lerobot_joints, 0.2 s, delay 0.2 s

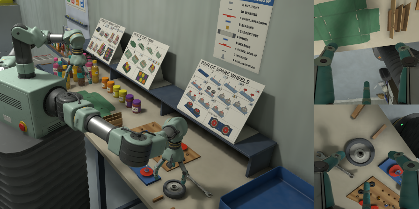R joints 90 105 -102 112 -122 94 78, 249 -568 75, 0 1 -100, 14 99 1, 113, tips 0 -65 147, 56 32 147, -56 32 147. L joints 108 40 -95 104 -113 114 -64, 478 191 250, 0 0 -100, 0 -100 0, 142, tips 0 82 147, 71 -41 147, -71 -41 147. Torso joints 410. Base. Camera -640 -1026 923, 76 46 -46, 54 -84 4
{"right_j1.pos": 90.0, "right_j2.pos": 105.1, "right_j3.pos": -102.4, "right_j4.pos": 112.5, "right_j5.pos": -122.3, "right_j6.pos": 93.9, "right_j7.pos": 77.9, "right_grip.pos": 80, "right_thumb_x.pos": 0.0, "right_thumb_y.pos": -64.7, "right_thumb_z.pos": 146.8, "right_index_x.pos": 55.8, "right_index_y.pos": 32.4, "right_index_z.pos": 147.1, "right_middle_x.pos": -55.9, "right_middle_y.pos": 32.4, "right_middle_z.pos": 146.9, "left_j1.pos": 107.5, "left_j2.pos": 40.0, "left_j3.pos": -94.7, "left_j4.pos": 103.8, "left_j5.pos": -113.1, "left_j6.pos": 114.0, "left_j7.pos": -63.9, "left_grip.pos": 100, "left_thumb_x.pos": 0.0, "left_thumb_y.pos": 82.0, "left_thumb_z.pos": 146.6, "left_index_x.pos": 71.1, "left_index_y.pos": -41.0, "left_index_z.pos": 146.5, "left_middle_x.pos": -71.1, "left_middle_y.pos": -41.0, "left_middle_z.pos": 146.5, "t1.pos": 410.4, "forward.pos": 0.0, "left.pos": 0.0, "turn_left.pos": 0.0}

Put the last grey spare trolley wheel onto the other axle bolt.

{"right_j1.pos": 89.3, "right_j2.pos": 104.9, "right_j3.pos": -107.1, "right_j4.pos": 107.3, "right_j5.pos": -120.2, "right_j6.pos": 86.5, "right_j7.pos": 79.7, "right_grip.pos": 80, "right_thumb_x.pos": 0.0, "right_thumb_y.pos": -65.7, "right_thumb_z.pos": 146.7, "right_index_x.pos": 56.3, "right_index_y.pos": 31.9, "right_index_z.pos": 147.0, "right_middle_x.pos": -56.2, "right_middle_y.pos": 32.6, "right_middle_z.pos": 146.9, "left_j1.pos": 107.5, "left_j2.pos": 40.0, "left_j3.pos": -94.8, "left_j4.pos": 103.9, "left_j5.pos": -113.1, "left_j6.pos": 114.0, "left_j7.pos": -63.9, "left_grip.pos": 100, "left_thumb_x.pos": 0.0, "left_thumb_y.pos": 82.0, "left_thumb_z.pos": 146.6, "left_index_x.pos": 71.1, "left_index_y.pos": -41.0, "left_index_z.pos": 146.5, "left_middle_x.pos": -71.1, "left_middle_y.pos": -41.0, "left_middle_z.pos": 146.5, "t1.pos": 410.4, "forward.pos": 0.0, "left.pos": -0.1, "turn_left.pos": 0.0}
